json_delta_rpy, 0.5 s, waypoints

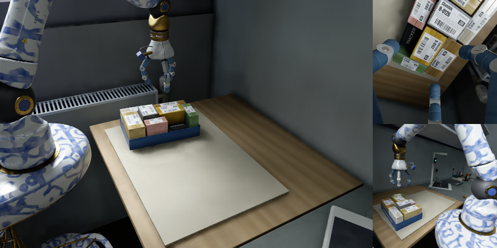R 521 41 218, 0 0 -100, 26 96 0, 84, tips 0 -60 147, 39 23 147, -38 22 147. Base. Camera 6 -757 636, 53 66 -53, 79 -61 2

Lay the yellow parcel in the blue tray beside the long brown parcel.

{"arm": {"position": {"x": -10.3, "y": -0.2, "z": 5.3}, "rotation": {"roll": -0.1, "pitch": 0.5, "yaw": 0.0}, "thumb": {"thumb_x": 0.0, "thumb_y": -0.2, "thumb_z": 0.1}, "index": {"index_x": -0.3, "index_y": 0.3, "index_z": -0.2}, "middle": {"middle_x": 0.3, "middle_y": 0.3, "middle_z": -0.2}}, "base": {"forward": -0.1, "left": 0.0, "turn_left": 0.0}}
